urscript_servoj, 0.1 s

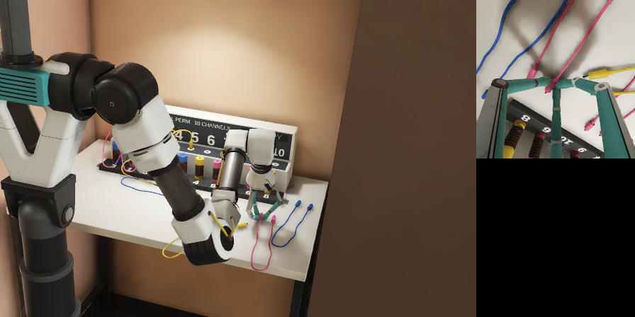R joints 2 27 4 111 27 -98 -91, 488 -428 13, 26 0 -97, -12 99 -4, 5, tips 0 -15 197, 3 5 195, -4 4 197. Torso joints 493. Base. Camera -886 -645 864, 88 19 -43, 25 -97 8
servoj([0.0410, 0.4783, 0.0674, 1.9373, 0.4767, -1.7037, -1.5894])
rq_move(248)
set_thumb([0.000, -0.015, 0.197])
set_index([0.003, 0.005, 0.195])
set_middle([-0.004, 0.004, 0.197])
set_torso([0.493])
set_base([0.000, 0.000, 0.0000])

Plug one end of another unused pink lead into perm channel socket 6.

servoj([0.0583, 0.4892, 0.0766, 1.9690, 0.4985, -1.7515, -1.5759])
rq_move(227)
set_thumb([0.000, 0.003, 0.191])
set_index([-0.014, -0.008, 0.187])
set_middle([0.017, -0.010, 0.186])
set_base([0.000, 0.000, -0.0002])
